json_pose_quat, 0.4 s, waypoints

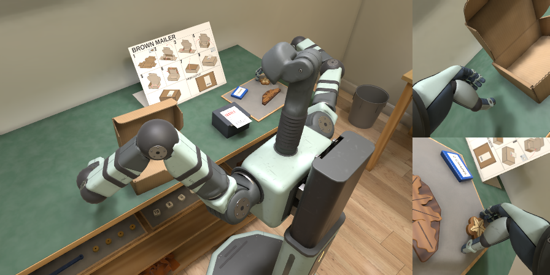R 509 -540 822, 1 -1 -100, 91 42 0, 75, tips 12 -5 105, 18 83 105, 3 83 106, -11 84 102. L 451 372 911, 12 -26 -96, -93 31 -20, 40, tips 12 -13 104, 17 -66 105, 3 -65 105, -10 -65 103. Base. Camera -259 632 1753, 51 -51 -70, -70 -72 1
{"right": {"position": [0.509, -0.540, 0.822], "rotation": [0.004, 0.538, 0.843, -0.001], "gripper": 0.075, "thumb": [0.012, -0.005, 0.105], "index": [0.018, 0.083, 0.105], "middle": [0.003, 0.083, 0.106], "ring": [-0.011, 0.084, 0.102]}, "left": {"position": [0.451, 0.372, 0.911], "rotation": [0.028, 0.568, -0.810, 0.144], "gripper": 0.040, "thumb": [0.012, -0.013, 0.104], "index": [0.017, -0.066, 0.105], "middle": [0.003, -0.065, 0.105], "ring": [-0.010, -0.065, 0.103]}, "base": [0.000, 0.000, 0.000]}

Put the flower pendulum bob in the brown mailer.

{"right": {"gripper": 0.061, "thumb": [0.012, 0.001, 0.105], "index": [0.018, 0.075, 0.106], "middle": [0.003, 0.075, 0.106], "ring": [-0.011, 0.076, 0.102]}, "left": {"gripper": 0.039, "thumb": [0.013, -0.014, 0.104], "ring": [-0.010, -0.066, 0.103]}}
